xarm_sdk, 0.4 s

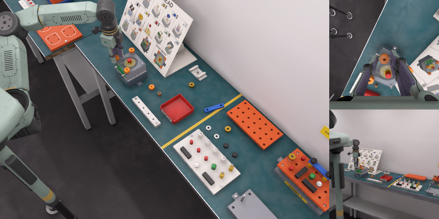R 700 -30 121, 0 0 -100, 98 22 0, 32. Base. Camera 48 -783 1144, 44 34 -83, 58 -82 -3
arm.set_servo_cartesian([700.5, -29.8, 120.6, 179.8, 0.0, 102.5])
arm.set_gripper_position(224)
base.move(0.0, 0.0, 0.0)

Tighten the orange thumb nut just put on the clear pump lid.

arm.set_servo_cartesian([700.6, -29.7, 120.4, 180.1, 0.0, 103.4])
arm.set_gripper_position(97)
base.move(0.0, -0.1, 0.0)
